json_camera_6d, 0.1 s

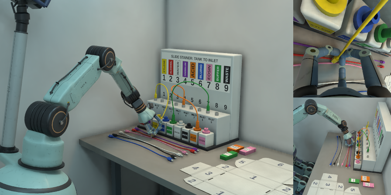R 58 181 1930, 55 78 29, 49 -1 -87, 3, tips 0 -14 132, 1 1 131, -10 6 131. Base. Camera 610, 0 -98 -21
{"arm": {"position": [0.058, 0.181, 1.930], "rotation": [0.679, -0.624, 0.386, 0.485, -0.013, -0.874], "gripper": 0.003, "thumb": [0.000, -0.014, 0.132], "index": [0.001, 0.001, 0.131], "middle": [-0.010, 0.006, 0.131]}, "base": [0.000, 0.000, 0.000]}

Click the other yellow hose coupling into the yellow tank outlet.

{"arm": {"position": [0.058, 0.181, 1.930], "rotation": [0.679, -0.624, 0.386, 0.485, -0.013, -0.874], "gripper": 0.000, "thumb": [0.000, -0.011, 0.131], "index": [-0.001, -0.001, 0.129], "middle": [-0.009, 0.005, 0.130]}, "base": [0.000, 0.000, 0.000]}
